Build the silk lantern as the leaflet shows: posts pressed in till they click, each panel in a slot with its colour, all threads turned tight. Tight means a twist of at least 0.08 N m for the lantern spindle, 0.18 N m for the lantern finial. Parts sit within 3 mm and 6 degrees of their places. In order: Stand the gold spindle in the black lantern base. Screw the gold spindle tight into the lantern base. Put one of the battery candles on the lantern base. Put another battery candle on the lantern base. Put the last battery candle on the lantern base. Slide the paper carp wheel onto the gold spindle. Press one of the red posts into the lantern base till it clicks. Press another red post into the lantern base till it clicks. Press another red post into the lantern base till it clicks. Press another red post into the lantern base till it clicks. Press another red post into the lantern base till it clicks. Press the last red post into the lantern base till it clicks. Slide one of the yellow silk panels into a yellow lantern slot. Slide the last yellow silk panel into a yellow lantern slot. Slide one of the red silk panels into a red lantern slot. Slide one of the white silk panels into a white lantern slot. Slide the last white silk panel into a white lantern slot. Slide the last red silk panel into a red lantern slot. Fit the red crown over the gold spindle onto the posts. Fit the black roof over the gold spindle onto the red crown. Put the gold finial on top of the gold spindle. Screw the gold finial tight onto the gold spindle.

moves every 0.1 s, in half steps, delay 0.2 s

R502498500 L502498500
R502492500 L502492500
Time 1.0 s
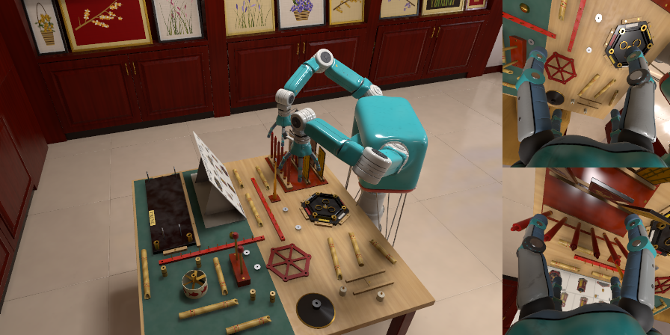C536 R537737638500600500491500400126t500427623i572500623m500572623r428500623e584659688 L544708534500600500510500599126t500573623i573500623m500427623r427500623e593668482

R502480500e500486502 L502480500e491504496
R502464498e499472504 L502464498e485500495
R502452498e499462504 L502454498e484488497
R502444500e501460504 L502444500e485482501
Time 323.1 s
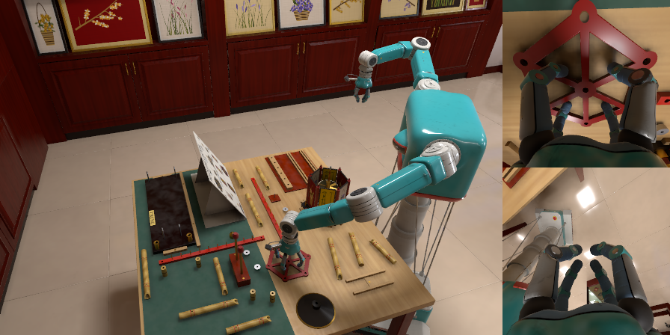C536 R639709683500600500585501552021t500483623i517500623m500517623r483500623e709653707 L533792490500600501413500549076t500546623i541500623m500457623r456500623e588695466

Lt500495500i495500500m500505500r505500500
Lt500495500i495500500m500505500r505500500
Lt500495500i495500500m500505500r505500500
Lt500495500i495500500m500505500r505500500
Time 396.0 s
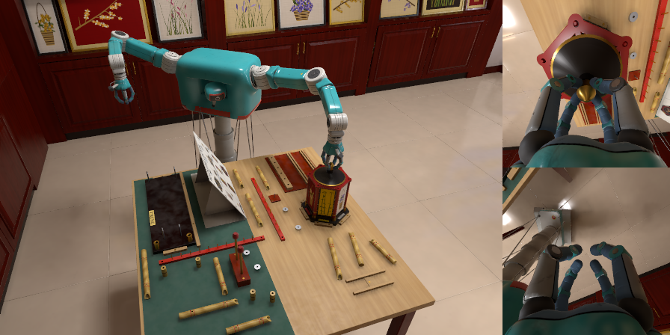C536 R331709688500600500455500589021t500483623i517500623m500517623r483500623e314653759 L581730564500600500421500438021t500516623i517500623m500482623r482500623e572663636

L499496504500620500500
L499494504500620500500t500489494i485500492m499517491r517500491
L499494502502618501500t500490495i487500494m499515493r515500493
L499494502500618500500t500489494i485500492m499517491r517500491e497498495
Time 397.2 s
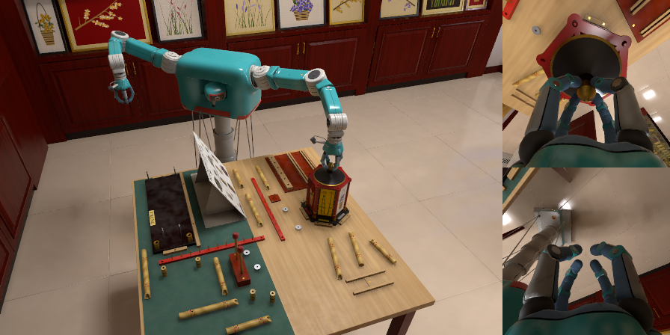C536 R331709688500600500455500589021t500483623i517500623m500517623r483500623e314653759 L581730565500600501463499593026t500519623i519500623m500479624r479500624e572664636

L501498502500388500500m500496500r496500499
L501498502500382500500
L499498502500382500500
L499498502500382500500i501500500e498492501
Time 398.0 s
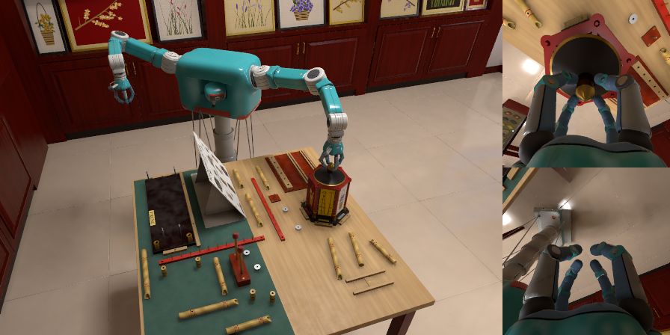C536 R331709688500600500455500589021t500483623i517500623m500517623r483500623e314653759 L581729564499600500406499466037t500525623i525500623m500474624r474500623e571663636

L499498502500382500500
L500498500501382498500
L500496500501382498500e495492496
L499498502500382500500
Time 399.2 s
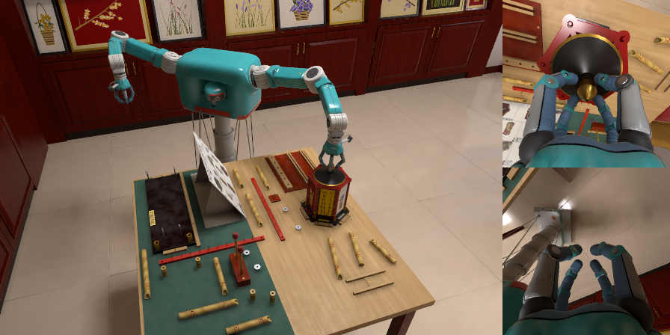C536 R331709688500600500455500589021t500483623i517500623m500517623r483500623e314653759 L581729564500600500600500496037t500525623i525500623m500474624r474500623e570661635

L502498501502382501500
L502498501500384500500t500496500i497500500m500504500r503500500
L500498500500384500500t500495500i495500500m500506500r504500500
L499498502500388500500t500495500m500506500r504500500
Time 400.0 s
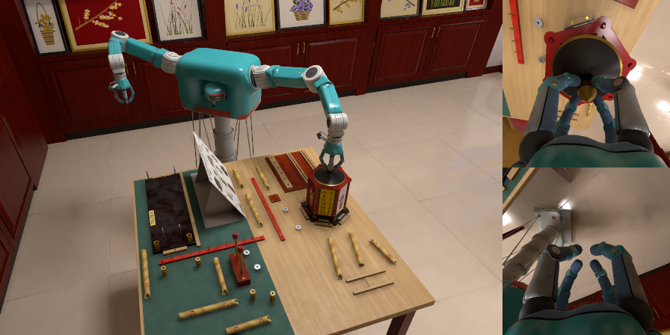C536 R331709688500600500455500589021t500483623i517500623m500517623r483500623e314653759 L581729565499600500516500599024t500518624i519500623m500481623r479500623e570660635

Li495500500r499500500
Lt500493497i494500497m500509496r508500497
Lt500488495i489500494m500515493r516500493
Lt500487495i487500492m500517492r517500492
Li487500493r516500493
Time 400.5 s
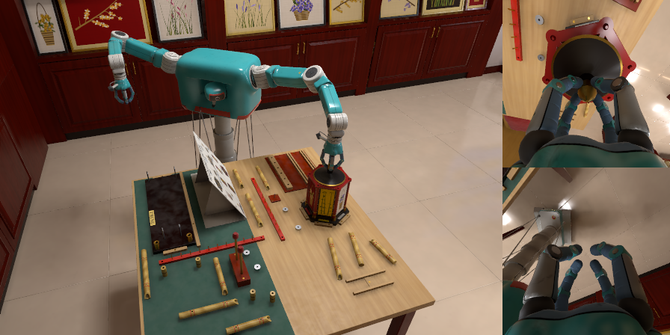C536 R331709688500600500455500589021t500483623i517500623m500517623r483500623e314653759 L581729564499600500515500599022t500518623i516500623m500482624r480500623e570660635

hold
hold
L500498500500550500500
L500498500500598500500e497498497
L500498500500616500500
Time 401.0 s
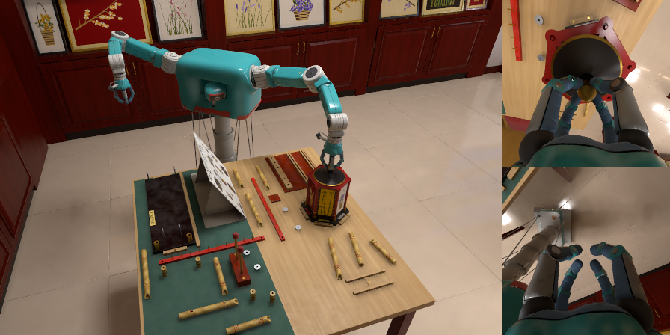C536 R331709688500600500455500589021t500483623i517500623m500517623r483500623e314653759 L581729564499600501529500596021t500517623i515500623m500483623r481500623e570660635

L500498500500620500500m499516493
L500498500500620500500t500488494i487500493m499516492r516500492
L498498499499620502500t500486493i485500491m499518490r518500491
L498498499499620502500t500485493i483500490m499520489r520500490
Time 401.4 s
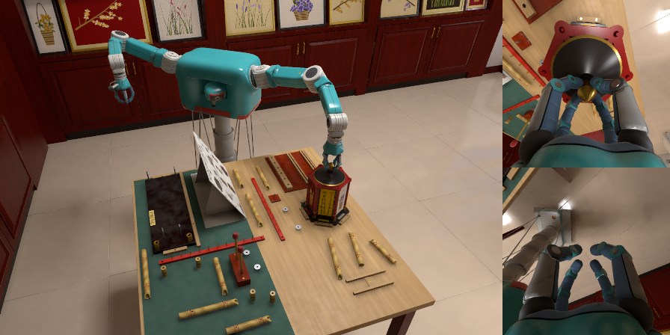C536 R331709688500600500455500589021t500483623i517500623m500517623r483500623e314653759 L581730565500600501592499539021t500517623i516500623m500483623r481500623e570661635

L498498499499620502500t500484492i482500490m499521489r520500489
L496498499500620500500t500485492m499521489
L496498499498620499500m499521489
L496498499499620502500e498498499
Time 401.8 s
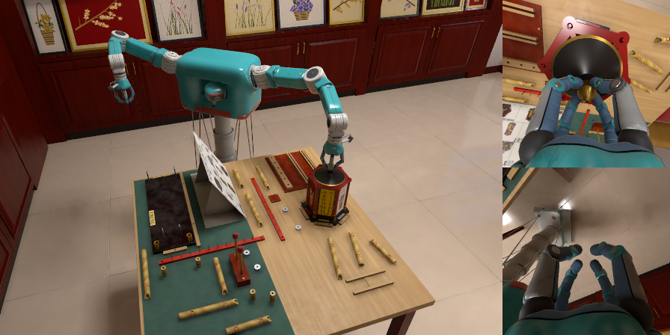C536 R331709688500600500455500589021t500483623i517500623m500517623r483500623e314653759 L582730565500600501588500453020t500517623i515500623m500483623r482500623e571662635

L496498499499620502500
L494498500500620500500
L496498501500620500500
L496498501499620502500
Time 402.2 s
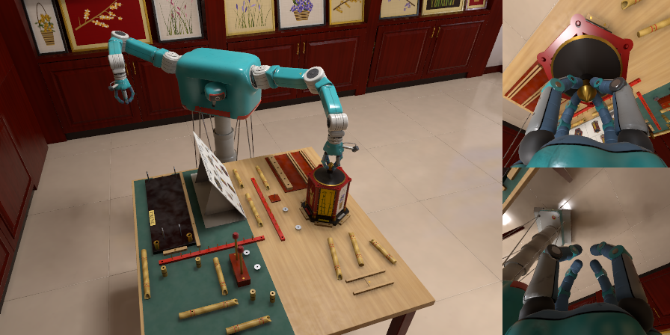C536 R331709688500600500455500589021t500483623i517500623m500517623r483500623e314653759 L582730564500600500529500404020t500517623i515500623m500483623r482500623e571662635

L495498503499620502500
L495498503500620500500
L495498503500620500500
L495498503502620501500
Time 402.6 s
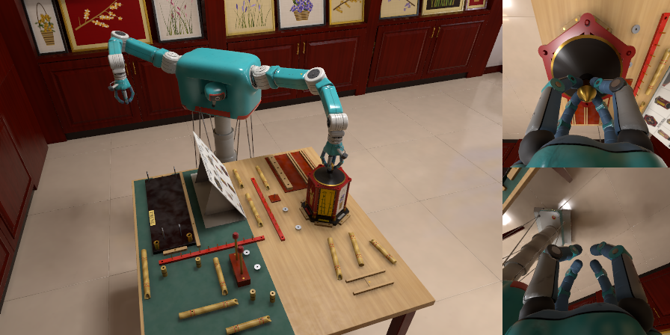C536 R331709688500600500455500589021t500483623i517500623m500517623r483500623e314653759 L582730564500600499435499424020t500517623i516500623m500483623r482500623e572663636

L497498503502620501500e497500497
L497498503500620500500
L497498503500620500500
L499498504500620500500
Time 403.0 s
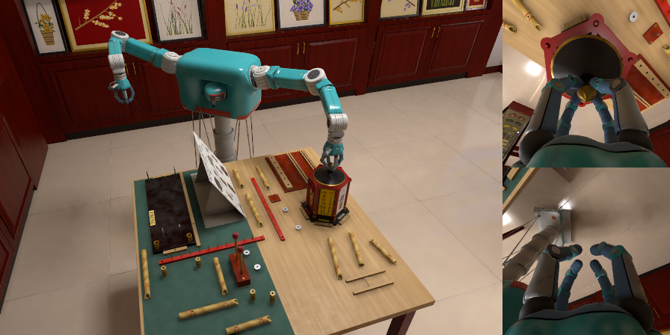C536 R331709688500600500455500589021t500483623i517500623m500517623r483500623e314653759 L581730564500600500400500503020t500516623i515500623m500483623r482500623e572663636

L499498502502618501500
L499498502502618501500
L499498502500612500500t500489495i486501493m499516492r515501493
L501496502500568500500t500496499i495500498m500506498r506500498
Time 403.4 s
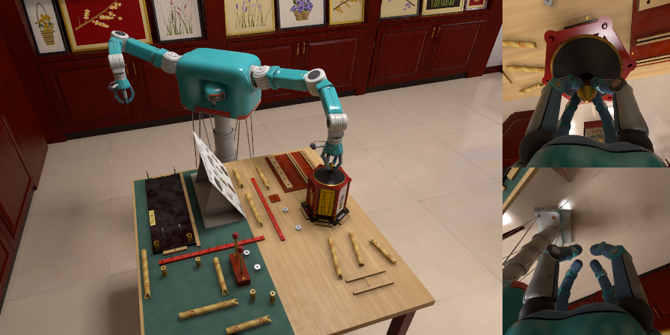C536 R331709688500600500455500589021t500483623i517500623m500517623r483500623e314653759 L581730564499600501431499572020t500516623i515500623m500483623r481500623e572664636

Lt500501500i501500500m500499500r499500500
L500498500500500500500t500502500i502500500m500498500r498500500
L499498502500488500500t500503499i503500499m500497499r497500499
L501498502500448500500t500504499i504500499m500496499r497500499
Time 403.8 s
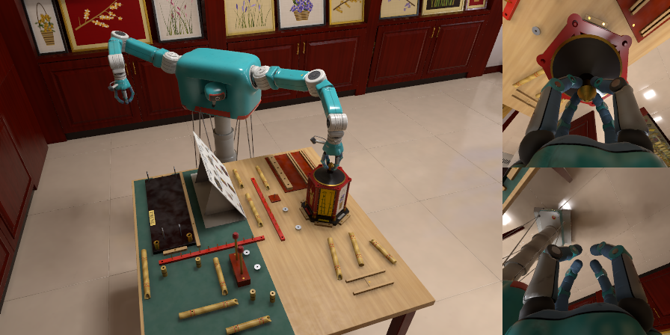C536 R331709688500600500455500589021t500483623i517500623m500517623r483500623e314653759 L581730564499600501465499594024t500519624i517500623m500481624r479500623e572665636

L502496501500406500500t500506500i507500501m500493500r494500500e496492499
L500496500500388500500i506500501m500495500r496500500
L499498502500386500500m500497500r499500500
L501500502500384500500t500501500
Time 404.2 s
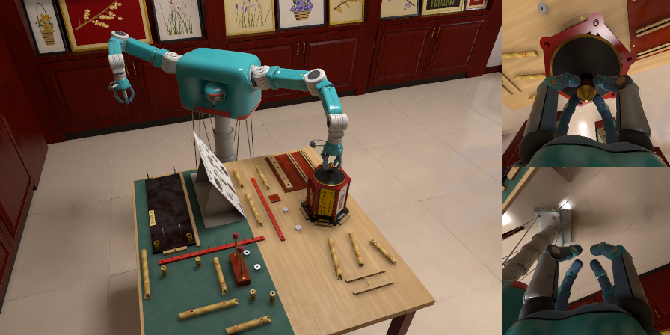C536 R331709688500600500455500589021t500483623i517500623m500517623r483500623e314653759 L581730564499600501419499559035t500524623i523500623m500475623r474500623e571664635

L502498501498382499500i501500500
L500496500498384499500i501500500
L499496502500384500500
L499498502500384500500e497492497
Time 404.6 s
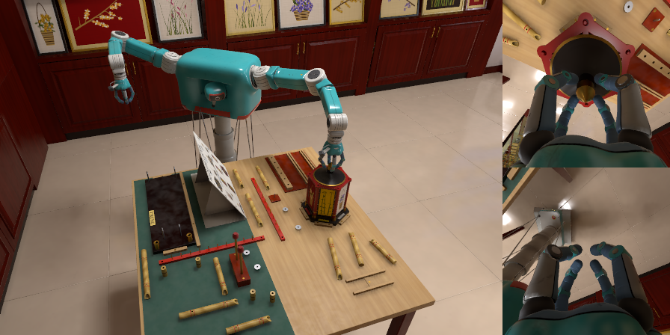C536 R331709688500600500455500589021t500483623i517500623m500517623r483500623e314653759 L581730564499600500403499476037t500525623i525500623m500475623r475500623e572664636

L499498502500384500500
L500498500500384500500
L502498501500384500500
L501498502500384500500
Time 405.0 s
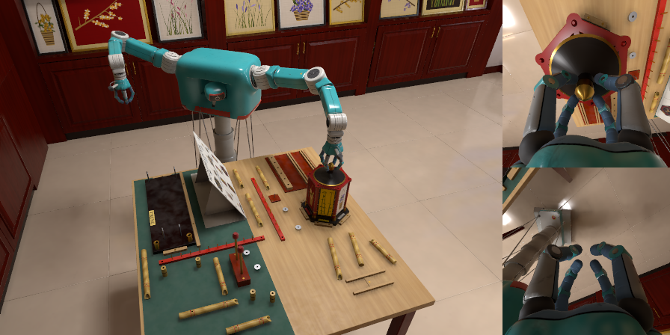C536 R331709688500600500455500589021t500483623i517500623m500517623r483500623e314653759 L581730564500600500446500416037t500525623i525500623m500475623r475500623e571662636

L499498502500384500500
L500498500500384500500
L500498500500384500500e493494494
L499498502500384500500
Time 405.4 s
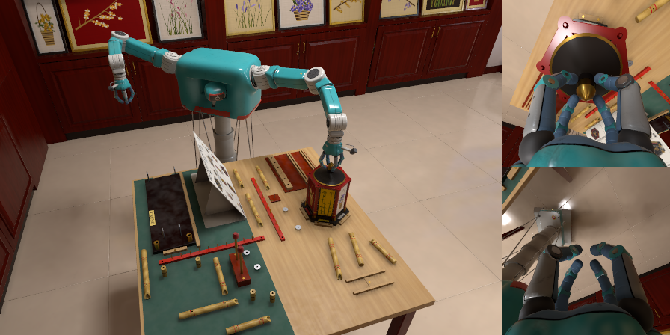C536 R331709688500600500455500589021t500483623i517500623m500517623r483500623e314653759 L581730564500600500539500408037t500525623i525500623m500475623r475500623e571662635

L499496502500382500500
L501496502502382501500
L502498501502384501500
L502498501500384500500
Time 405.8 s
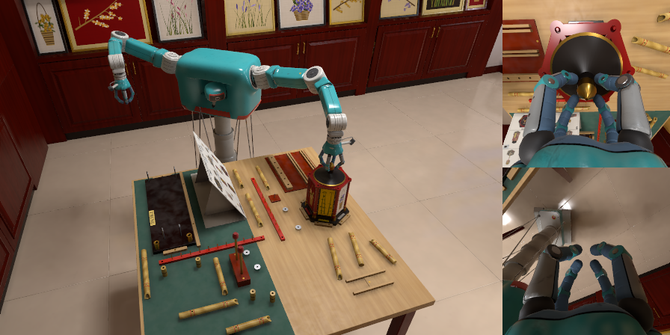C536 R331709688500600500455500589021t500483623i517500623m500517623r483500623e314653759 L581730564500600501596500471037t500525623i525500623m500475623r475500623e570661635

L499498502500384500500
L501498502500384500500e495492494
L501498502500384500500t500495500i496500500m500504500r503500500
L500496500500384500500i495500500m500505500r504500500
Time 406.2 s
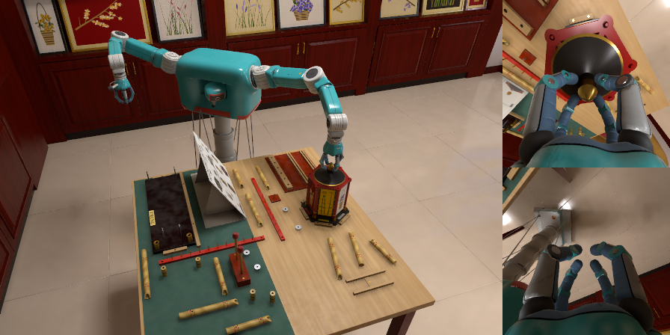C536 R331709688500600500455500589021t500483623i517500623m500517623r483500623e314653759 L581730565499600501584500554037t500525623i525500623m500475623r475500623e570661634

L500498500502390501500t500495500i495500500m500505500
L502498501500428500500t500495500i495500500m500505500r504500500
L499498502500470500500t500495500i495500500m500505500r504500500
L499498502500492500500t500500499i495500500m500505500r504500501
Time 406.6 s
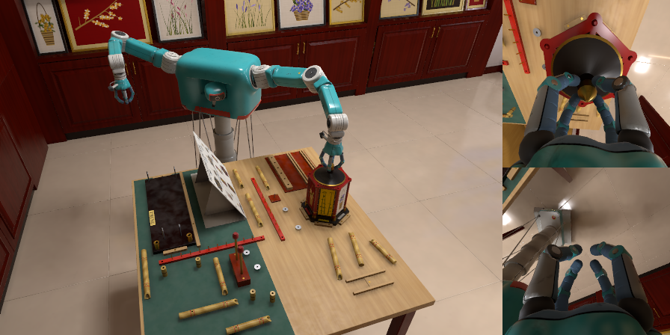C536 R331709688500600500455500589021t500483623i517500623m500517623r483500623e314653759 L581730564499600501526500597027t500520624i520500623m500480623r479500623e569660634

L500498500500498500500t500501499i494500499m500501499r499500500
Lt500494498i495500498m500506498r505500498
L499498502t500488496i488500494m500512494r512500494
Lt500487495i486500493m500515493r516500493
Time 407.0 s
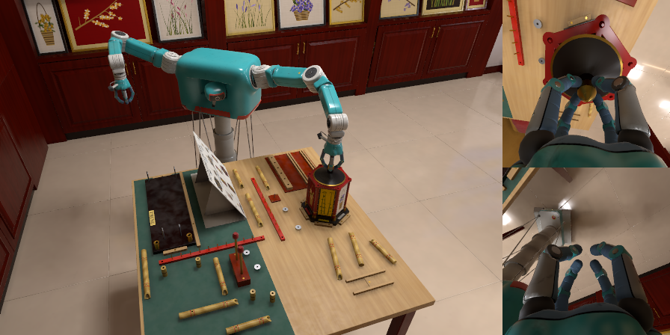C536 R331709688500600500455500589021t500483623i517500623m500517623r483500623e314653759 L581730564499600501522500598025t500519623i517500624m500481623r479500623e569660634

Li487500493
L500498500500508500500i487500493
L500496500500548500500i486500493m500515493r515500493
L500496500500592500500
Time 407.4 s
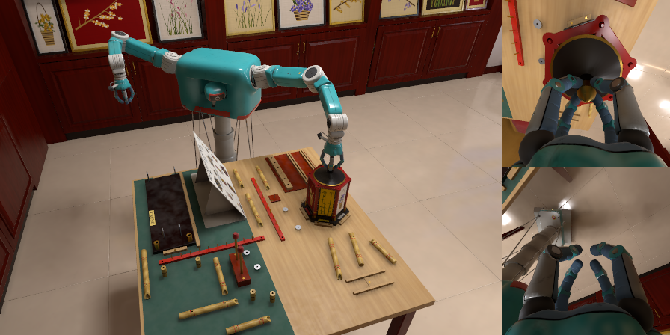C536 R331709688500600500455500589021t500483623i517500623m500517623r483500623e314653759 L581730564499600501524499597022t500517623i516500623m500482623r481500623e569660634

L500498500500614500500t500487494i485500492m500516492r516500492
L500496500498618499500t500486493i483500491m499518491r518500491
L498496499499618502500t500485493i482500490m499519490r519500490
L498496499499618502500m499519490
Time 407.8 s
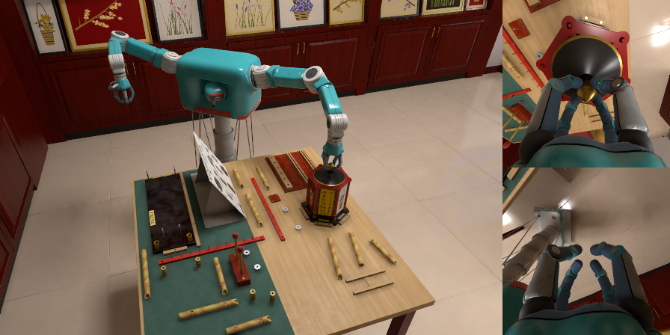C536 R331709688500600500455500589021t500483623i517500623m500517623r483500623e314653759 L581730565500600501585499553021t500517623i516500623m500482623r481500623e570661635

L498496499500618500500m499519490e500500500
L498496499498618499500m499519490
L496496499499618502500
L496496501499618502500
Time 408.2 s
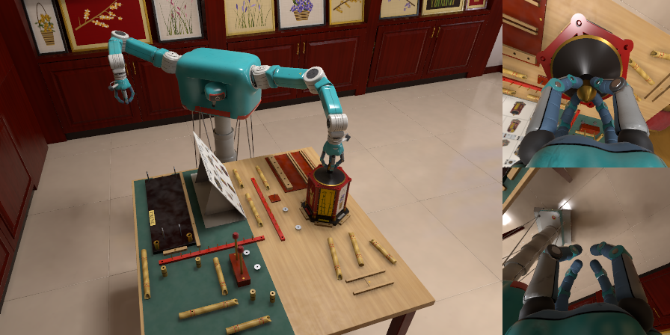C536 R331709688500600500455500589021t500483623i517500623m500517623r483500623e314653759 L582730565501600501595500469021t500517623i516500623m500483623r481500623e570662635

L496496501500618500500
L496496501500618500500
L496496501499620502500e499498498
L496496501499620502500
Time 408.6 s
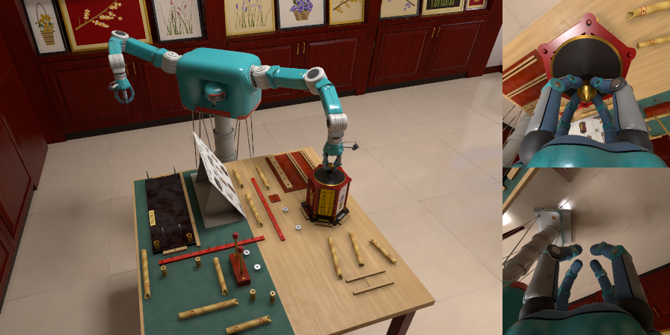C536 R331709688500600500455500589021t500483623i517500623m500517623r483500623e314653759 L582730564501600500537500407021t500517623i516500623m500483623r482500623e571663635

L496496501500618500500
L495496503500618500500
L495496503499620502500
L497496503501620502500
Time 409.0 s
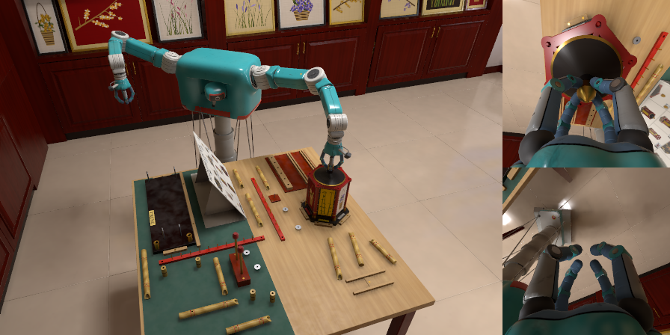C536 R331709688500600500455500589021t500483623i517500623m500517623r483500623e314653759 L582730564500600500451500413021t500517623i516500623m500482623r482500622e571663636

L497496503500618500500
L497496503500618500500
L497496503500620500500
L499496502500620500500i481501490m499520490r517501491e497496497
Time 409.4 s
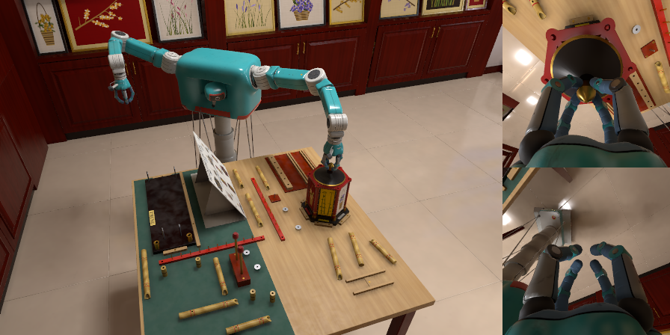C536 R331709688500600500455500589021t500483623i517500623m500517623r483500623e314653759 L581730564500600499404499471020t500516623i516500623m500482623r482500622e572664636

L499496502500620500500
L499496502500620500500
L499496502500620500500
L499496502500612500500
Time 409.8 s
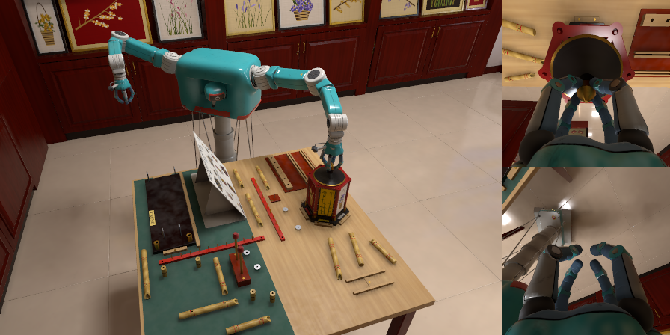C536 R331709688500600500455500589021t500483623i517500623m500517623r483500623e314653759 L581730564499600500417500555020t500516623i516500623m500482623r482500622e572663636

L499496502500570500500
L500496500500528500500
hold
hold
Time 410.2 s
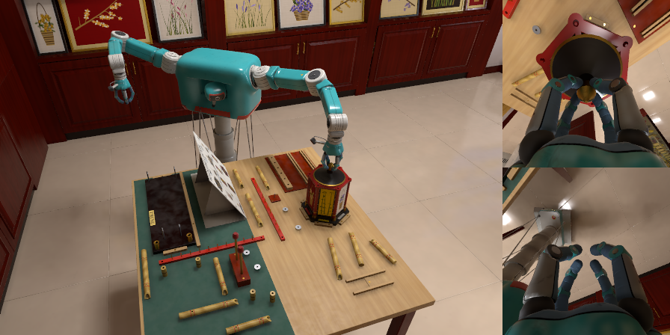C536 R331709688500600500455500589021t500483623i517500623m500517623r483500623e314653759 L581730564499600500466499594020t500516623i516500623m500482623r482500622e572664636

L500496500500500500500t500490495i486500493m499515493r514500494
L500496500500498500500t500496498i495500498m500505498r505500498
L500496500500498500500t500501500i501500500m500499500r499500500
L500494500500490500500t500502500i502500500m500498500r498500500
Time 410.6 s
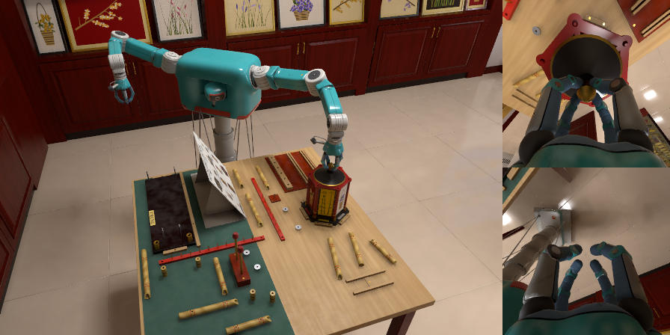C536 R331709688500600500455500589021t500483623i517500623m500517623r483500623e314653759 L581730564499600500465499593021t500517623i516500623m500482623r481500623e572665636

L499496502500452500500t500503500i503500500m500497500r497500500
L499496502500412500500t500504500i504500500m500496500r497500500
L501498502500394500500t500506500i507500500m500495500r494500500
L501498502500390500500
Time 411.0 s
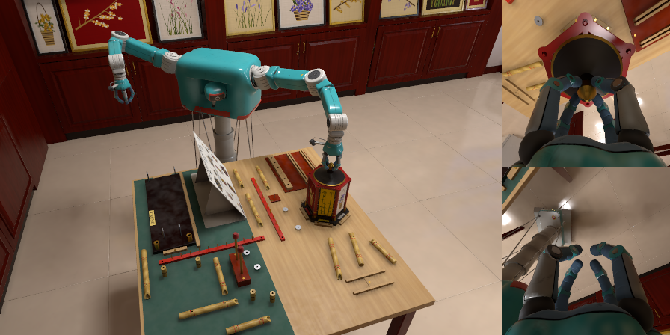C536 R331709688500600500455500589021t500483623i517500623m500517623r483500623e314653759 L581730564499600500434499576028t500520624i519500623m500479624r478500623e572664636

L501498502500388500500r497500500
L500498500500388500500t500494500i495500500m500506500r505500500e497494497
L500498500500388500500i495500500m500506500r505500500
L499498502500394500500t500494500i495500500m500506500r505500500
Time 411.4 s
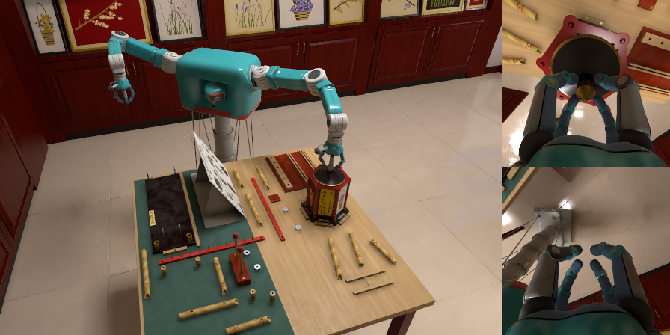C536 R331709688500600500455500589021t500483623i517500623m500517623r483500623e314653759 L581730564499600500400499503034t500524624i524500623m500476624r474500623e572664636

L501498502500430500500t500494499i495500500m500501499r505500500
L501496502500470500500t500494500i495500500r505500500
Lt500498500i499500500r505500500
L501498502t500500499r505500500
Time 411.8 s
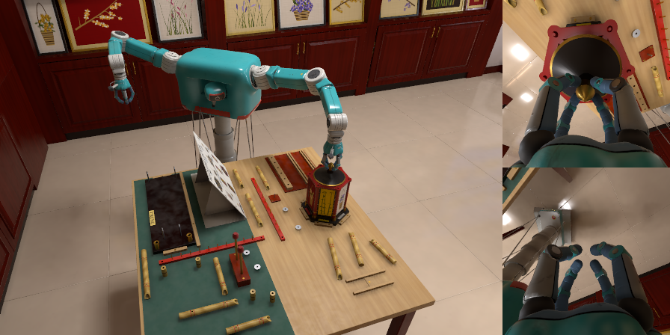C536 R331709688500600500455500589021t500483623i517500623m500517623r483500623e314653759 L581730564499600500413499452024t500516624i519500624m500479624r481500623e572663636

L501498502500500500500t500496498i496500498m500502499r502500499
Lt500491496i488500495m500510496r508500496
L502498501500508500500t500487495i482500492m500515494r514500493
L501498502500548500500
L501498502500592500500
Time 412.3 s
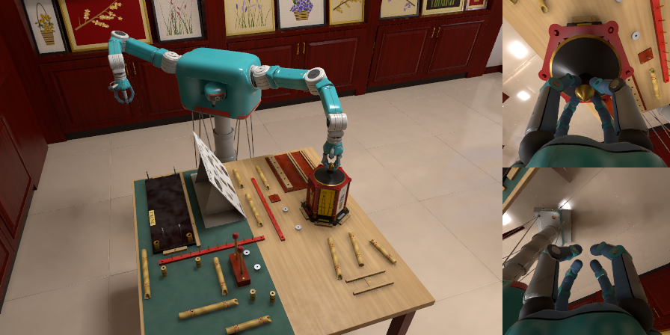C536 R331709688500600500455500589021t500483623i517500623m500517623r483500623e314653759 L581730564499600500413499452022t500515623i518500624m500480623r483500623e572663636

L501498502500614500500t500487493i482500491m500515493r515500492
L501498502500618500500t500486493i480500490m500519491r517500491
L506498502500618500500t500487493i481500489m500525487r519500489e497498497
L509498498498618499500t500491495i480500489m500524488
